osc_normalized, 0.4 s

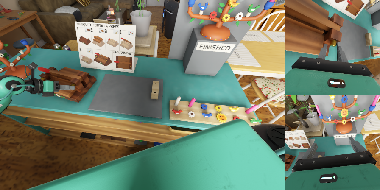R 413 -463 476, 83 -21 -51, -28 -96 -5, 110. L 616 239 105, 36 -63 -69, -52 -75 41, 36. Base. Camera 125 -23 559, 58 -18 -80, -29 -96 0

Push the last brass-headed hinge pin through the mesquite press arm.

[-0.003, 0.003, 0.002, 0.000, 0.000, 0.000, -1.00, -0.223, 0.152, 0.394, 0.000, 0.000, 0.000, -0.45, 0.000, 0.000, 0.000]
